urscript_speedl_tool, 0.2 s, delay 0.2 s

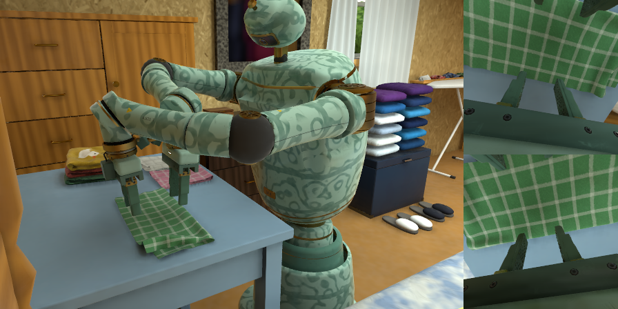R -130 334 752, -8 100 -4, -51 0 86, 46. L -225 334 701, 8 100 3, 50 -1 -87, 46. Base. Camera 1204, 0 30 95, 100 1 0

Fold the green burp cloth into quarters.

speedl(in_tool([-0.006, -0.004, 0.035, 0.00, 0.00, 0.00]), a=5) # right
rq_move(149) # right
speedl(in_tool([-0.004, 0.000, 0.042, 0.00, 0.00, 0.00]), a=5) # left
rq_move(149) # left
set_base([0.000, 0.000, 0.00])
